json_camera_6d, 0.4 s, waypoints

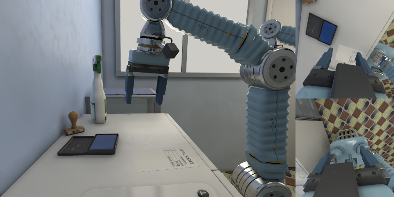R 491 -54 723, -1 99 17, 99 -1 11, 94. L -10 0 457, -12 95 29, 95 2 32, 75. Camera 218, 2 -99 -17
{"right": {"position": [0.491, -0.054, 0.723], "rotation": [-0.110, -0.166, 0.980, 0.994, -0.005, 0.111], "gripper": 0.094}, "left": {"position": [-0.010, 0.000, 0.457], "rotation": [-0.293, -0.312, 0.904, 0.948, 0.024, 0.316], "gripper": 0.075}}

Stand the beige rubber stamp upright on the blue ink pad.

{"right": {"position": [0.491, -0.054, 0.723], "rotation": [-0.110, -0.167, 0.980, 0.994, -0.004, 0.111], "gripper": 0.094}, "left": {"position": [-0.093, 0.012, 0.495], "rotation": [-0.501, -0.525, 0.688, 0.804, 0.012, 0.595], "gripper": 0.064}}
